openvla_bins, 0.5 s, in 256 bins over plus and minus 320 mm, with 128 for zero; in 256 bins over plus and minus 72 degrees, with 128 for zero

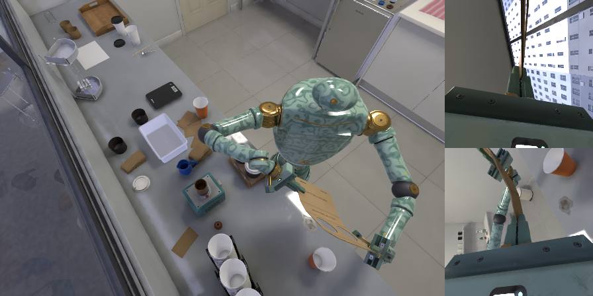R 303 164 875, 81 57 16, -54 60 59, 1. L 489 335 731, -61 -32 -73, -42 91 -5, 1. Base. Camera 1199, -5 -49 -87

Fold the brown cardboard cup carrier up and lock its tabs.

119 132 130 145 138 135 0 124 114 133 74 104 106 0 128 128 128
